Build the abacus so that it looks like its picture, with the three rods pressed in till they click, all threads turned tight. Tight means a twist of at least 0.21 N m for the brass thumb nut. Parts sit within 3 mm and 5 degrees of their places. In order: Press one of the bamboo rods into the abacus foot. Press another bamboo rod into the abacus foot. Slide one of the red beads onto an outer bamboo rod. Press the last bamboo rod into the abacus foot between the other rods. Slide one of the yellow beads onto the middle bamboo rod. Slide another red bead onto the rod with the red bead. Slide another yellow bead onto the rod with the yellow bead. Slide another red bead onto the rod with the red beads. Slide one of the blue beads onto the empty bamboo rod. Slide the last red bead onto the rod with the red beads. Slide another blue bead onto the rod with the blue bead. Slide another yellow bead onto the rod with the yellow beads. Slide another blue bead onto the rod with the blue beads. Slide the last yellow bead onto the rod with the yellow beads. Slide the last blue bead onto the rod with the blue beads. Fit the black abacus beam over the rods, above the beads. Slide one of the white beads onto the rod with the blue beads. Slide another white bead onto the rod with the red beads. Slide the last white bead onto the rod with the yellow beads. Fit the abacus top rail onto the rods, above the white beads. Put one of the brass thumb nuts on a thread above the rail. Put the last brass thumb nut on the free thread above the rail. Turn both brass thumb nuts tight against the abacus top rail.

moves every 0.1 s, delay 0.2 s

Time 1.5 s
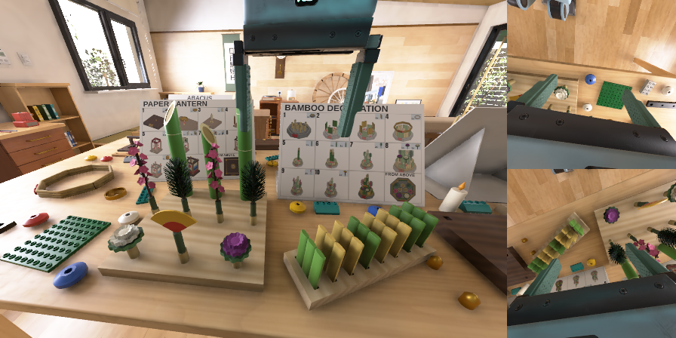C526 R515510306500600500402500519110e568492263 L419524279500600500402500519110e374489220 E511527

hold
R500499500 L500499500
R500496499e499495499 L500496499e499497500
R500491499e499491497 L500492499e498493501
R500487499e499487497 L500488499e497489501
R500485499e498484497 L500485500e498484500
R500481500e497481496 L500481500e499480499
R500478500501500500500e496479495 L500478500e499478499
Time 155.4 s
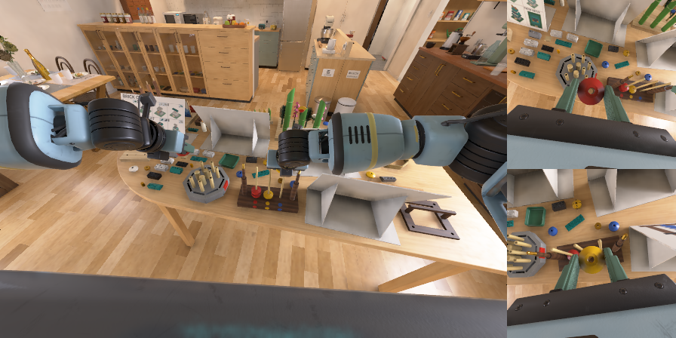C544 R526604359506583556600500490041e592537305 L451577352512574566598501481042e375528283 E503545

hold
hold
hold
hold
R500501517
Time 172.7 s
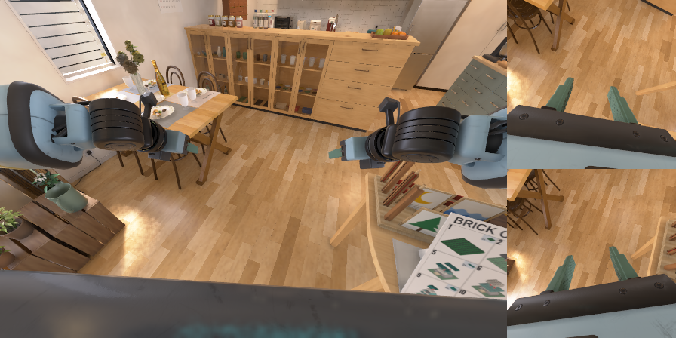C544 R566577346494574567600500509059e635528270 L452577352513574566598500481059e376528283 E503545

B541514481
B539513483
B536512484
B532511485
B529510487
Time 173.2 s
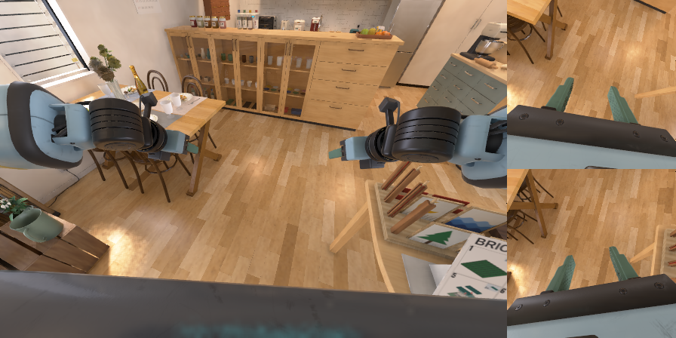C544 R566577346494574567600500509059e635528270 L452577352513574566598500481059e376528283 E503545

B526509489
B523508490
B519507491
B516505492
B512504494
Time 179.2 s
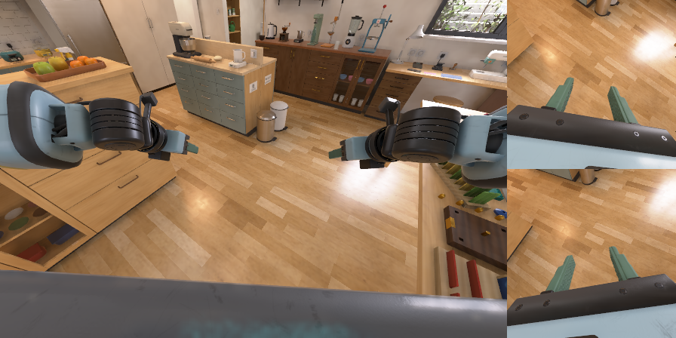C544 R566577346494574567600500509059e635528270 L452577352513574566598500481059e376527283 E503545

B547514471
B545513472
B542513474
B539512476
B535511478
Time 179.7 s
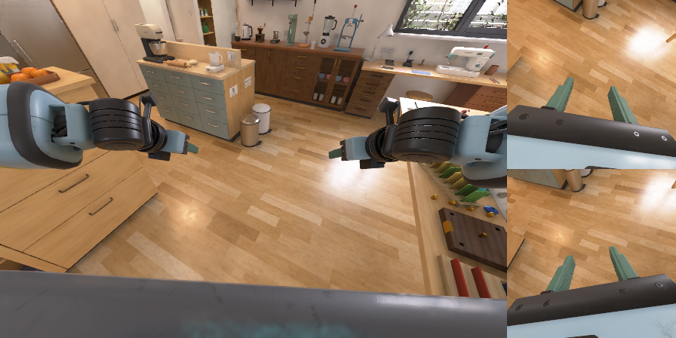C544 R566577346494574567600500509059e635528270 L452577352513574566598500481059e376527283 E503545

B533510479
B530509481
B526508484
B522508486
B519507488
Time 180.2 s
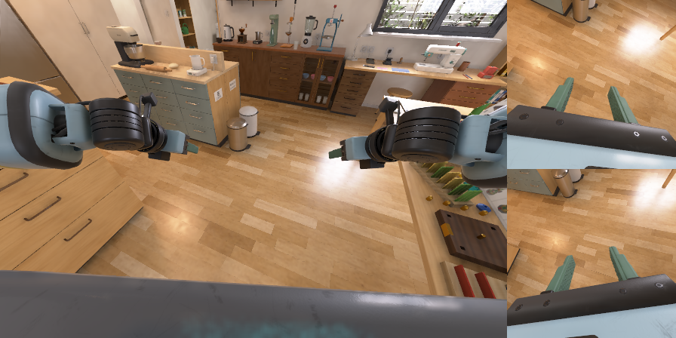C544 R566577346494574567600500509059e635528271 L452577352513574566598500481059e376528286 E503545

B517505490
B513504492
B510503494
B506502496
hold
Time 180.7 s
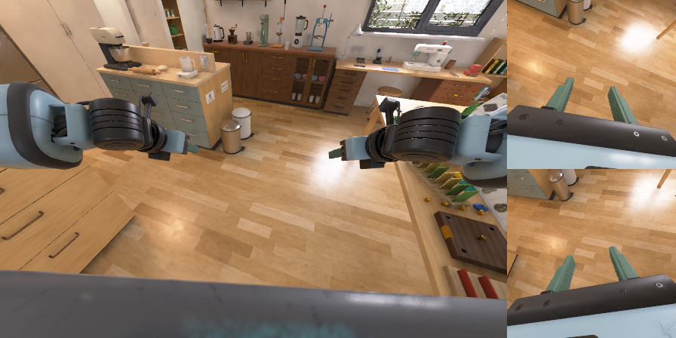C544 R566577346494574567600500509059e635528270 L452577352513574566598500481059e376528284 E503545

hold
hold
hold
hold
hold
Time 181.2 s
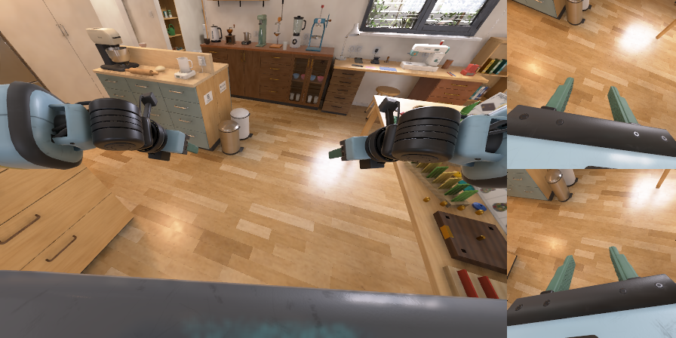C544 R566577346494574567600500509059e634528270 L452577352513574566598500481059e375528284 E503545

B501500499
B504501498
B509503496
B513504494
B517505492
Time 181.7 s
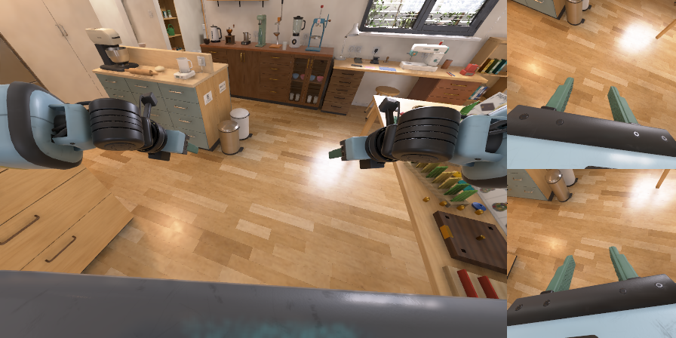C544 R566576346494574567600500509059e634528271 L452577352513574566598500481059e375528284 E503545

B521506491
B525508489
B529509487
B532509485
B535510484
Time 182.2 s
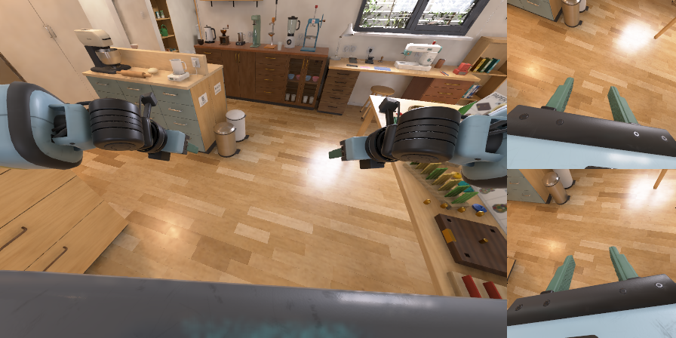C544 R566577346494574567600500509059e634528271 L452577352513574566598500481059e375528286 E503545

B539511482
B543512481
B546513480
B549514478
B552515476
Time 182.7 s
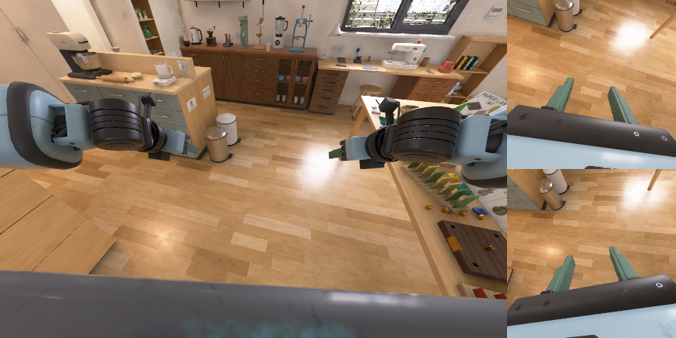C544 R566576346494574567600500509059e634528270 L452577352513574566598500481059e375528284 E503545

B555516475
B557516474
B560516473
B562517472
B564518471
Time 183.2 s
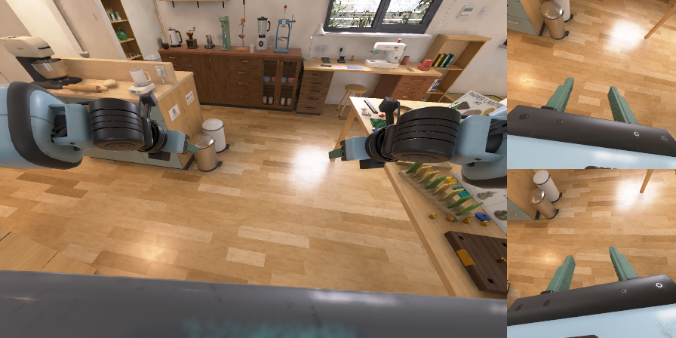C544 R566576346494574567600500509059e635528270 L452577352513574566598500481059e376528284 E503545

B566518470
B568519469
B569519469
B571519468
B572520468
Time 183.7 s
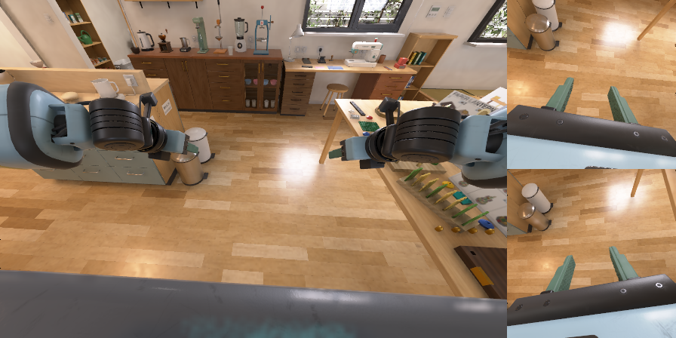C544 R566576346494574567600500509059e635528270 L452577352513574566598500481059e376528283 E503545

B573520467
B574520467
B574520466
B574520466
B574520467
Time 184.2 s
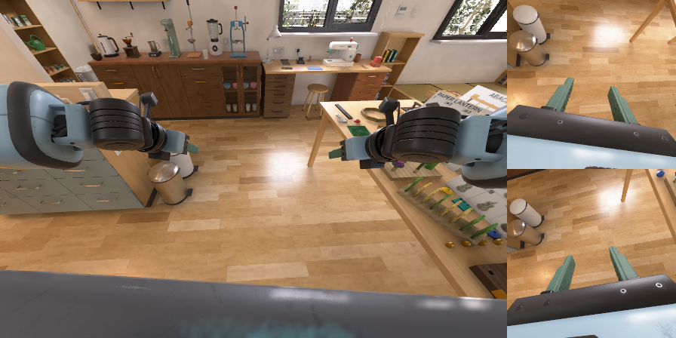C544 R566576346494574567600500509059e635528270 L452577352513574566598500481059e376528283 E503545

B574520467
B572520467
B572520467
B572520468
B571519468
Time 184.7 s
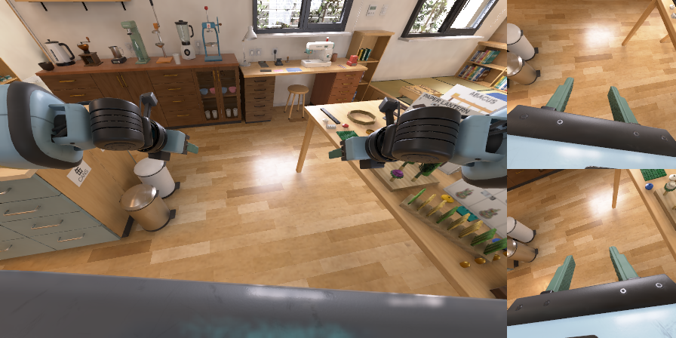C544 R566577346494574567600500509059e635528270 L452577352513574566598500481059e376527283 E503545

B568519469
B567519470
B565518470
B563517471
B562517472
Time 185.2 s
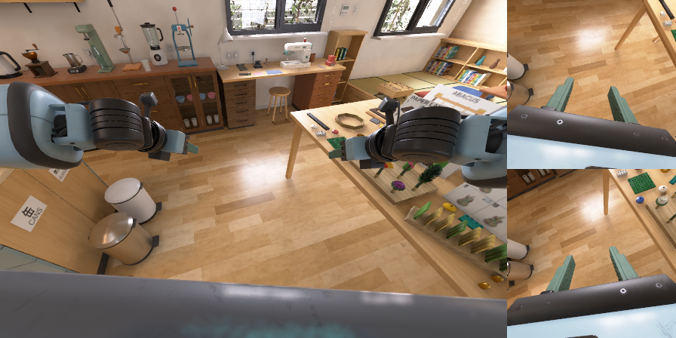C544 R566577346494574567600500509059e635528270 L452577352513574566598500481059e375528283 E503545

B560517474
B556516475
B553515476
B551514477
B548514478
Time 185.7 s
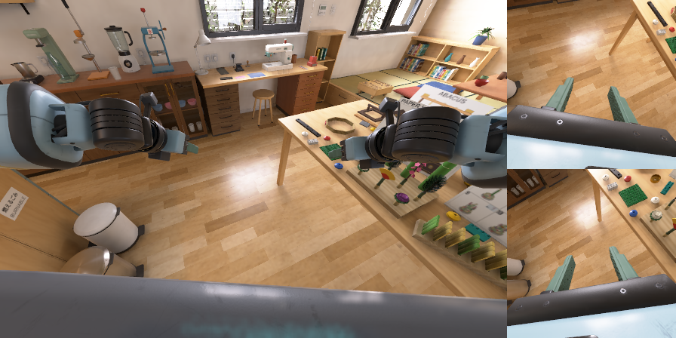C544 R566577346494574567600500509059e635528270 L452577352513574566598500481059e376527283 E503545

B544513479
B541512481
B538511483
B534510485
B531508486
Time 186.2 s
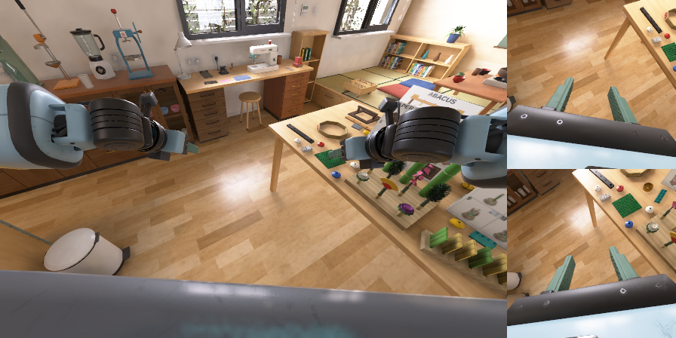C544 R566577346494574567600500509059e635528270 L452577352513574566598500481059e376527283 E503545

B527508488
B523507489
B519506491
B515504493
B511503495
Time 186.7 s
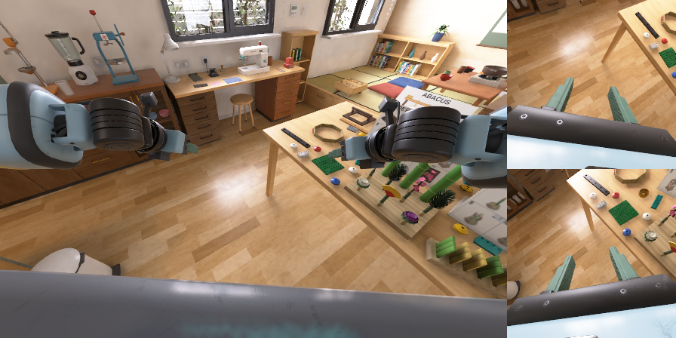C544 R566577346494574567600500509059e634528270 L452577352513574566598500481059e375527283 E503545

B508502497
hold
B503502496
B506504488
B513508478
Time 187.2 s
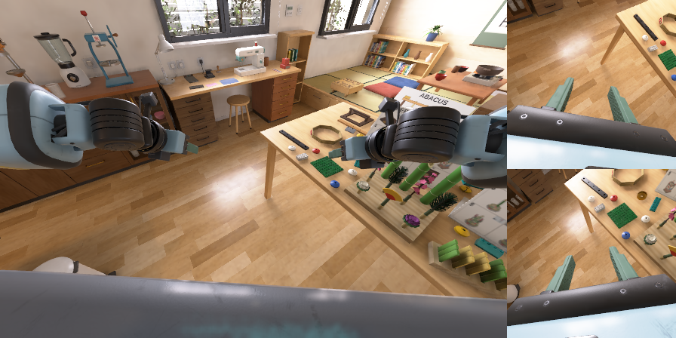C544 R566577346494574567600500509059e635528270 L452577352513574566598500481059e375527283 E503545

B519511469
B525514460
B530517452
B535520444
B539521437
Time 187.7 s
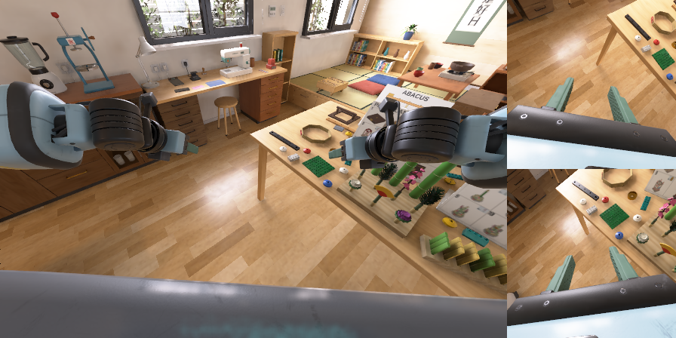C544 R566577346494574567600500509059e634528270 L452577352513574566598500481059e376528287 E503545

B542523431
B545524427
B548525422
B550526420
B551527418
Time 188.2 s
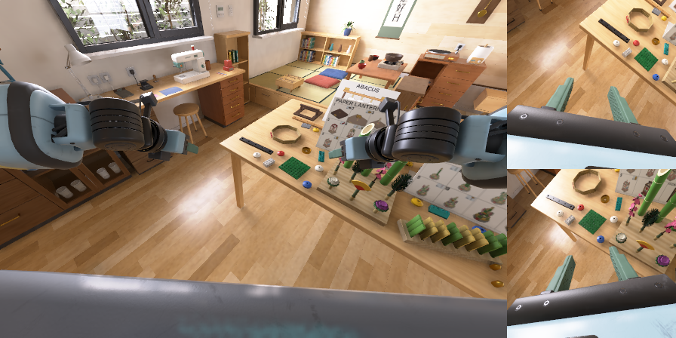C544 R566577346494574567600500509059e635528270 L452577352513574566598500481059e376528284 E503545

B551526419
B550526420
B549526421
B546524425
B544523429
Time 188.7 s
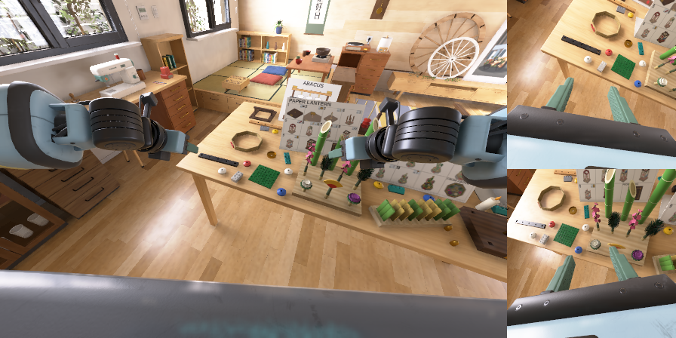C544 R566576346494574567600500509059e635528270 L452577352513574566598500481059e376527283 E503545

B540522434
B536520440
B531517449
B527515457
B521512465
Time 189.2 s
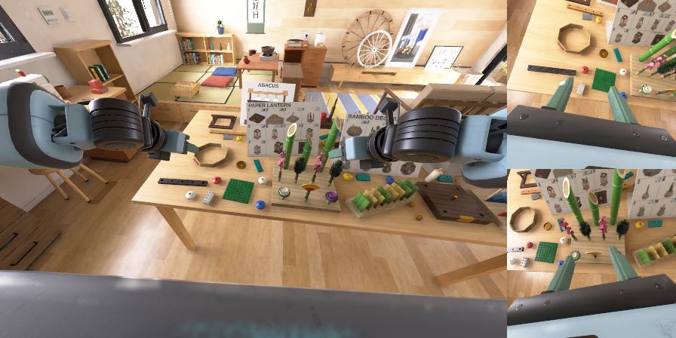C544 R566577346494574567600500509059e635528270 L452577352513575565598500481059e376527283 E503545

B515509474
B509506484
hold
hold
hold
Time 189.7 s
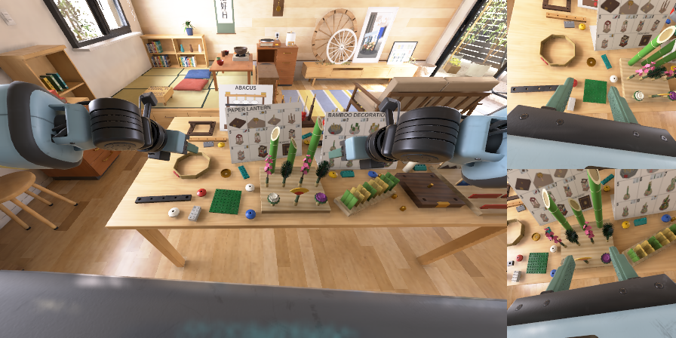C544 R566577346494574567600500509059e635528269 L452577352513575565598500481059e376527284 E503545

hold
hold
hold
hold
hold
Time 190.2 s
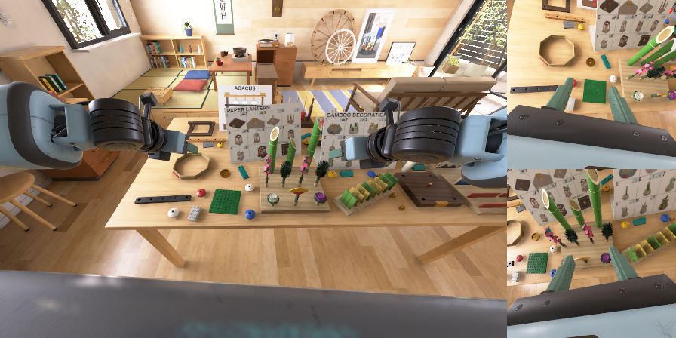C544 R566577346494574567600500509059e634528270 L452577352513574566598500481059e375528283 E503545

R479507499501501500500 L497522507499501500500
R458515498501502500500 L493544514497503501500
R447519498501502500500 L490555517496504501500
R448517498501503500500 L490553517497503501500
R451519496501503500500e456503540 L491552516497503501500
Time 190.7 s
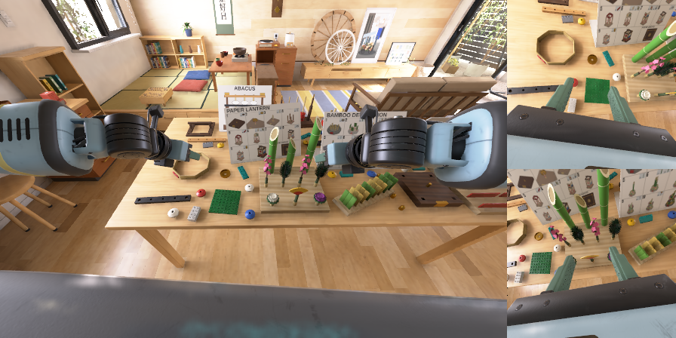C544 R555581345496573568600500507059e629528278 L451589356514576563598500478059e375531285 E503545

R454522496501502500500e456506536 L492552515497504501500
R457527497502502500500 L492553516497504501500e510517511
R461532498502502501500 L491554516496503501500
R465535498501502501500 L491550517497503501500
R469542498501503500500 L491553515497503501500
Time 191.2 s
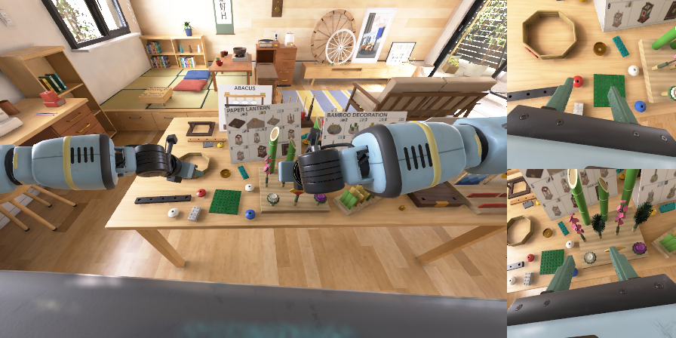C544 R530593344499572570600499502059e606531298 L446617365516580557596501472059e379542290 E503545

R470543498 L492552516497503501500
R470544498501502500500 L492548515497503501500
R471544498501502501500 L495530509
R471544498502502501500 L498511503500501500500
R471543497502502500500
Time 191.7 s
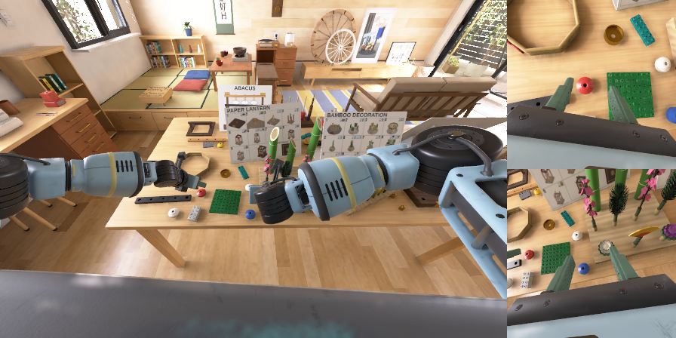C544 R513616343502570571600499497059e585547307 L442644373518584551594500467059e388553297 E503545

R471544497501502500500
R471545498501503500500
R473541499e464529493
R483526498501501501500e477517495
R495508499
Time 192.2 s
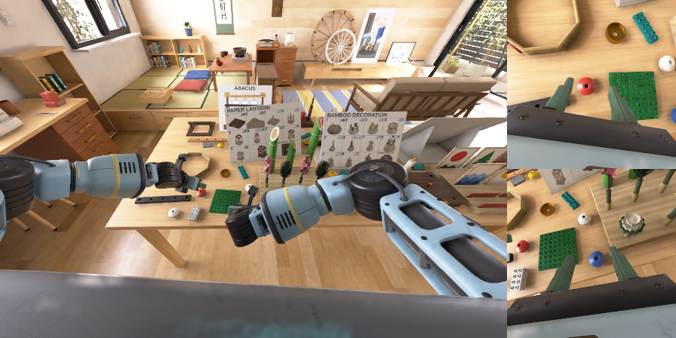C544 R497640342506569573600499492059e565566307 L442645374518584552594500466059e389555298 E503545

R500500500500500500500
hold
hold
hold
hold
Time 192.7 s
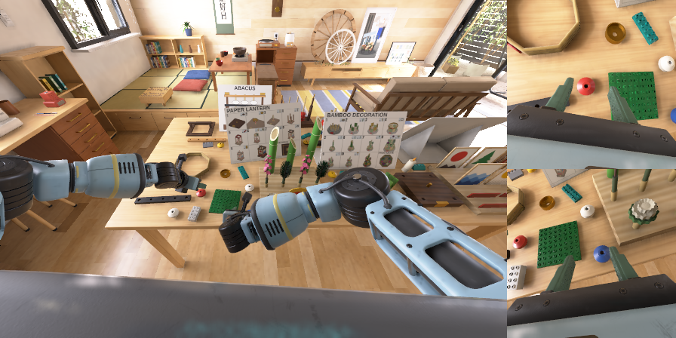C544 R494644342506568573600500492059e558570305 L442644373518584552594500466059e389555298 E503545

R505507505500510500500 L499520504499500500500
R509514509500519500500 L498540507
R509518510499523500500 L499547507
R509517511500524500500 L500536506501500500460
R509518509500523500500 L501520503501500500460
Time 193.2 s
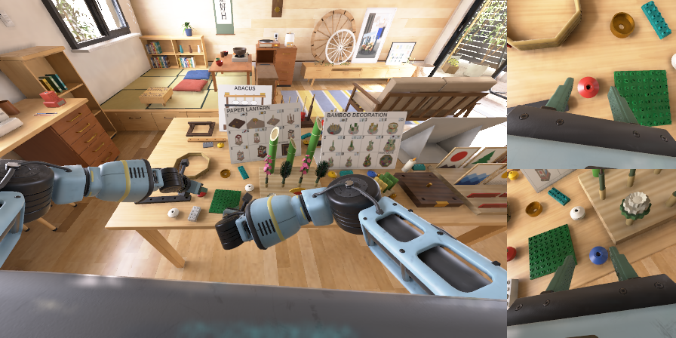C544 R497648344519568571597500474059e555574303 L441656375518584550594500466059e392559299 E503545

R509520507500521500500 L500507500500500500460
R506524506500513500500 L500500500500500500460
R502528505500505500460 L500500500500500500490
R500518503500501500460 L500500500500500500490
R500506501500499500460 L500500500500500500490
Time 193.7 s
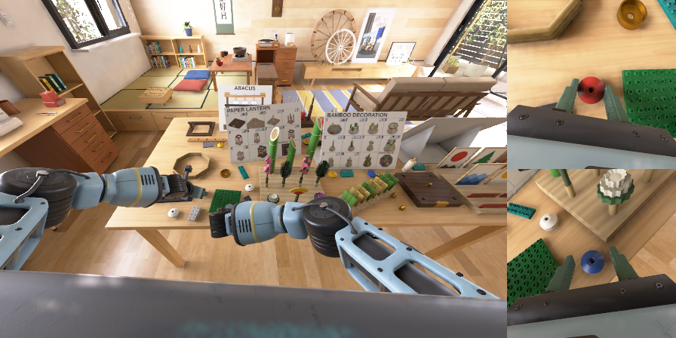C544 R501660349542568560582500443059e543584296 L442663376518584551594500466042e397566301 E503545

R500500500500499501460
R500500500500500500490
R500500500500500500490
R499500500500500500490
R500500500
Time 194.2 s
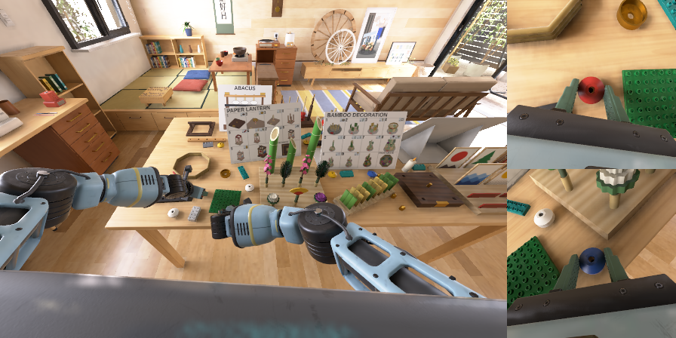C544 R501662349542569560582500443042e540586294 L442663376518584551594500466042e397566301 E503545

hold
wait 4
R500501501
hold
hold
R500478499 L501479500
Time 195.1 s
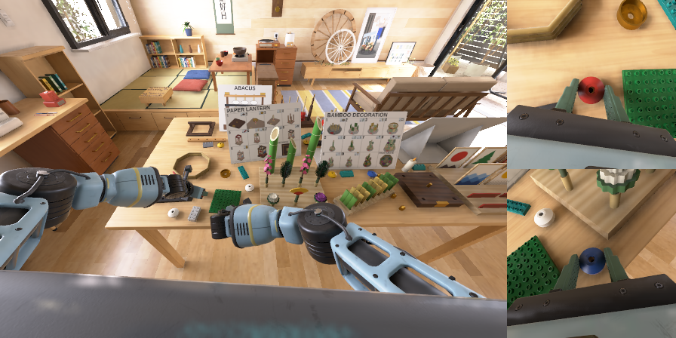C544 R501662350542569560582500443042e540586294 L442663376518584551594500466042e397566301 E503545

R500454499500499500500e519474521 L501457499
R500441501500496500500e523465524 L503445496501498499500
R500445500499493500500e523466520 L506450489502498499500
R499443501499491500500 L507450486503497499500
R499442501499491500500 L507450485503497499500e482475488
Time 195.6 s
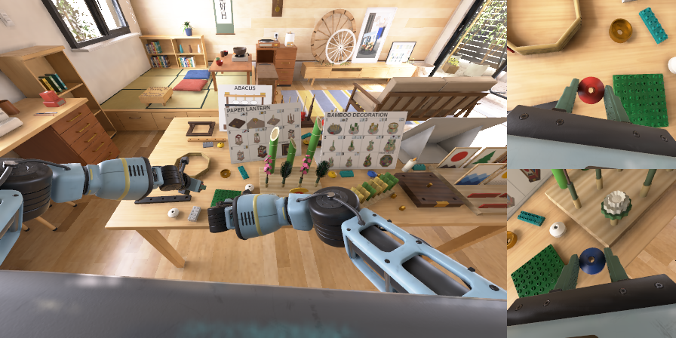C544 R501647349540569561584500445042e547577300 L442649375518584552594500467042e391557299 E503545

R499443501499491500500 L507451485502497499500
R500444501499491500500 L507451485502497499500
R505448500499491500500 L507451484503497499500
R512454500499491500500 L507451485503497500500
R523460501499490500500 L507450485503497500500
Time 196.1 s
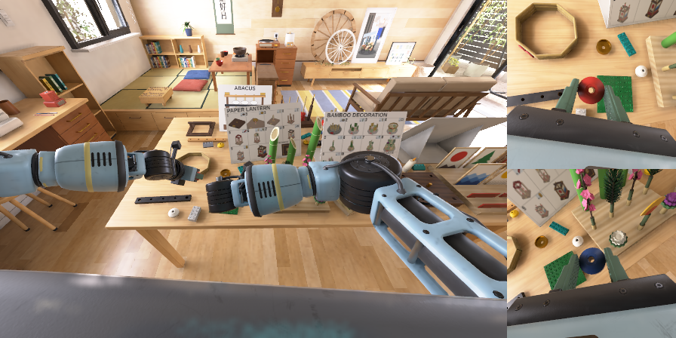C544 R500617350528570565592500460042e558559308 L446622368517581557596500472042e381545292 E503545

R532467500499491500500 L508451485503497499500
R541474500499491500500 L508451485503497499500
R547479499499491500500 L507450485502497499500e496478492
R550480499498491500500e562481483 L507450484502497499500e498477493
R551481499498491500500e561482477 L507454486503497499500
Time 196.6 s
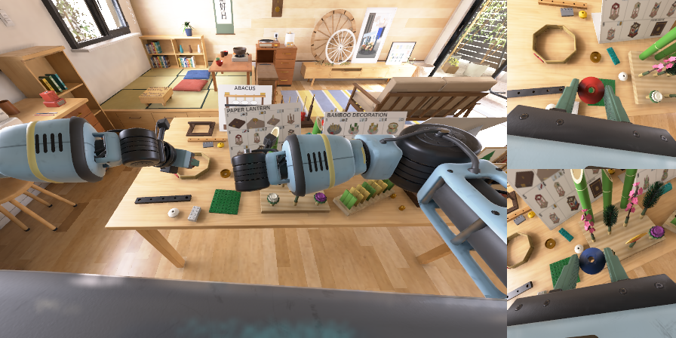C544 R514597350516571568597499477042e580546308 L449595359514577563598500478042e376536286 E503545

R552481499499491500500e561485470 L504471491
R551481499499491500500 L502490497500499500500
R550481499499491500500
R550481499499491500500
R551481499499490500500
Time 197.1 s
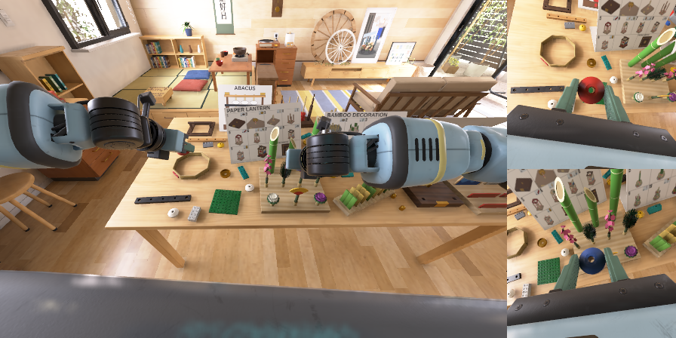C544 R541586348504573568600500494042e613538295 L451577353512574566598500482042e375528283 E503545

R548482498499491500500
R530488499499495501500
R510496500
R500501501500500499500
hold
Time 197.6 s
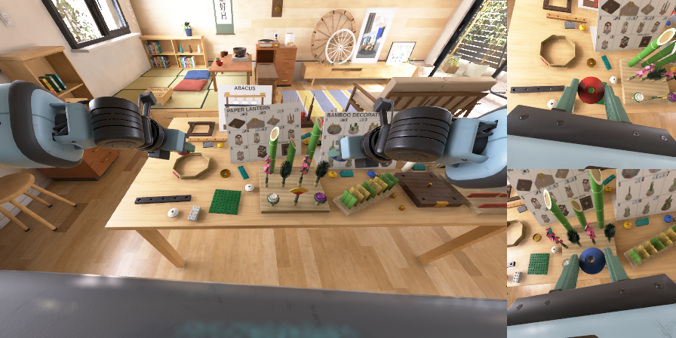C544 R564577348493574567600501510042e634536272 L452577353512574566598500482042e375528284 E503545

R500500500
hold
hold
B500499498
B502497492
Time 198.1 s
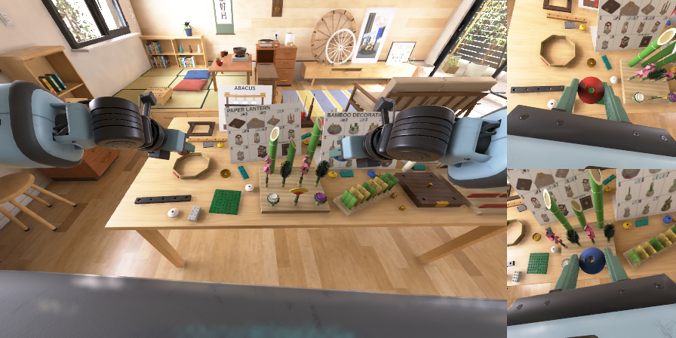C544 R565577348493574567600500510042e634536272 L452577353512574566598500482042e375528284 E503545

B506493483
B509489473
B511485465
B513482456
B516478448
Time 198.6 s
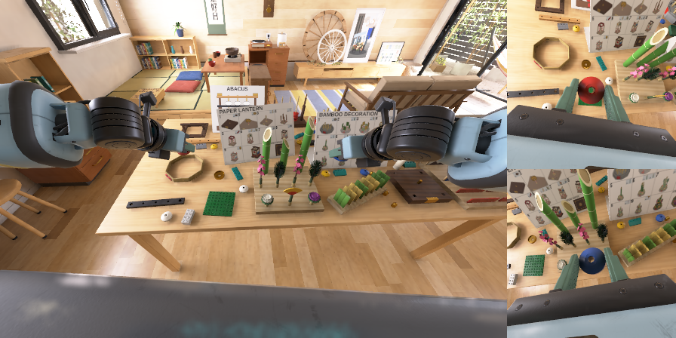C544 R565577348494574567600500510042e635536272 L452577353512574566598500482042e376528284 E503545

B518475441
B519473436
B521471430
B522468425
B523467422
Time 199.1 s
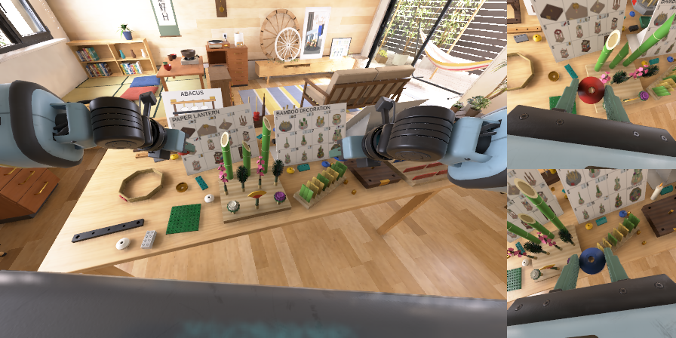C544 R565577348494574567600500510042e635536272 L452577353512575565598500482042e376528283 E503545

B523466420
B524465418
B524465418
B524465418
B523466420
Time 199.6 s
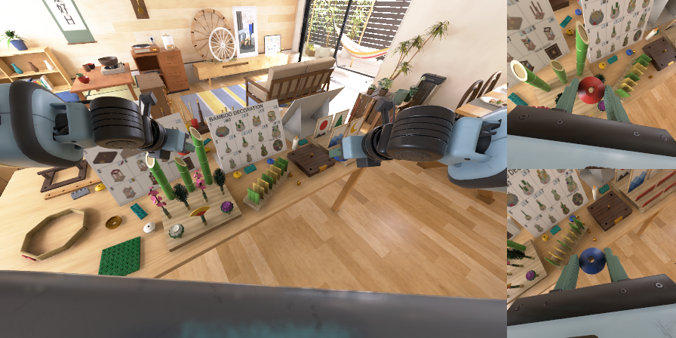C544 R565577348493574567600500510042e635536272 L452577353512575565598500482042e376528283 E503545

B522468423
B521469427
B520471431
B519474437
B517477444
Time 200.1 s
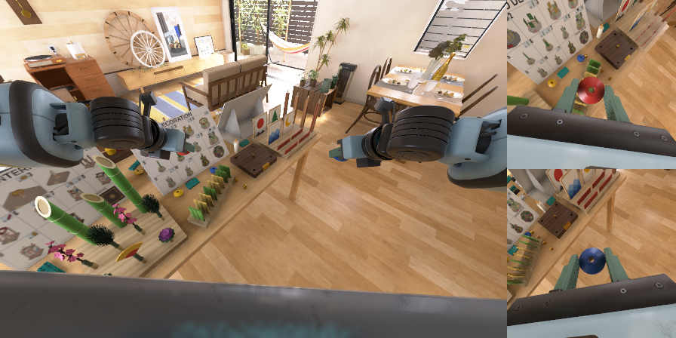C544 R565577348493574567600500510042e635536272 L452577353512575565598500482042e376527283 E503545

B515479451
B513483458
B510487466
B508490476
B505494486
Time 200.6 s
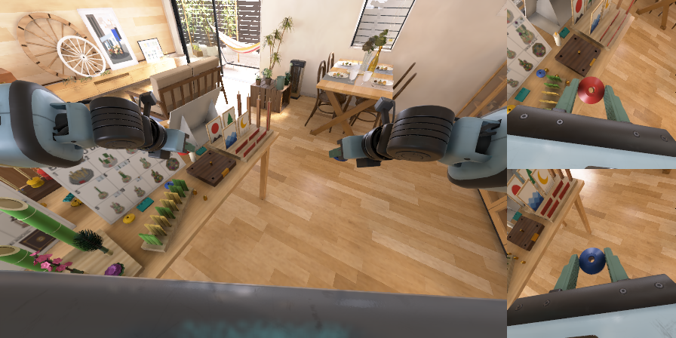C544 R565577348493574567600500510042e634536272 L452577353512575566598500482042e375528283 E503545

B502497494
B502499499
B505498500
B510496500
B514493500
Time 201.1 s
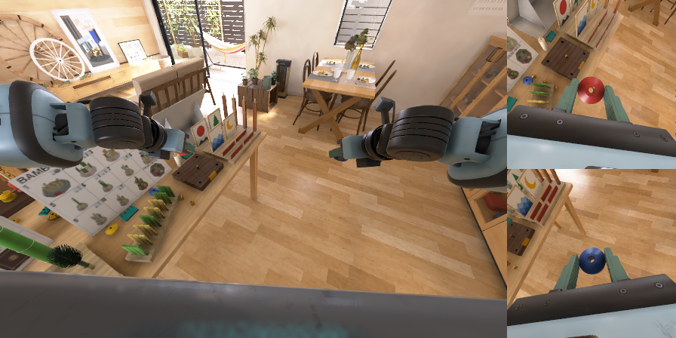C544 R565577348493574567600500510042e634536272 L452577353512574566598500482042e375528284 E503545

B519491500
B522489500
B526487501
B530486501
B533484501
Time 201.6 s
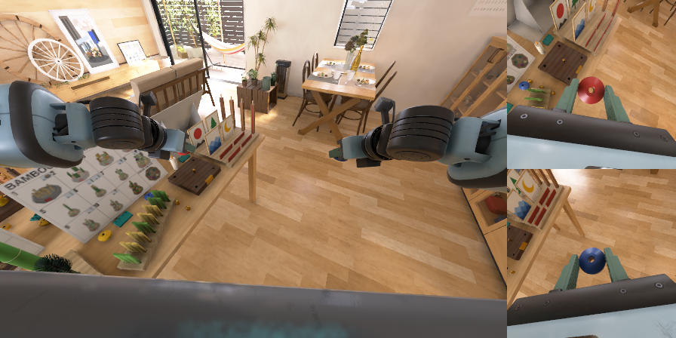C544 R565577348494574567600500510042e634536272 L452577353512574566598500482042e375528284 E503545

B536483500
B540481501
B544479501
B547478501
B549477501
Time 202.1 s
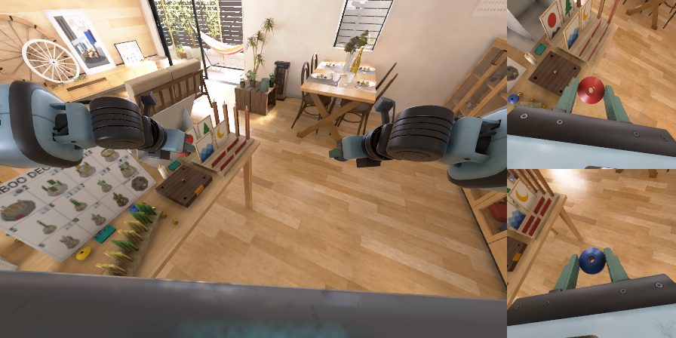C544 R565577348494574567600500510042e635536273 L452577353512574566598500482042e376528284 E503545

B552475501
B554474501
B557473501
B560472501
B562471501
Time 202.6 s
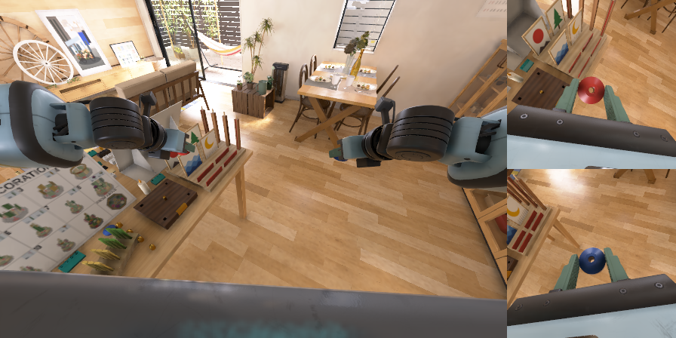C544 R565577348494574567600500510042e635536272 L452577353512574566598500482042e376528284 E503545

B562470501
B564469501
B566469501
B567468501
B567468501
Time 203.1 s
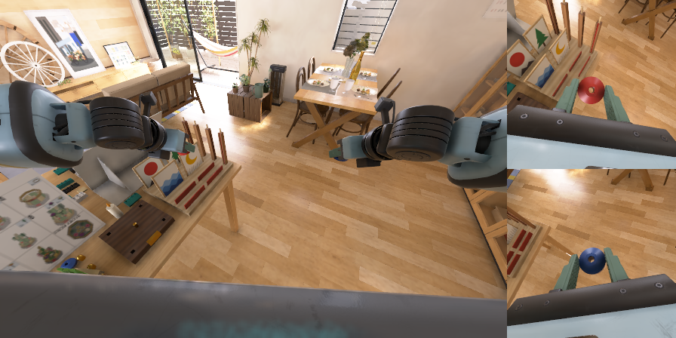C544 R565577348494574567600500510042e635536272 L452577353512574566598500482042e376528284 E503545

B568467501
B569467502
B569468502
B569468501
B568468501
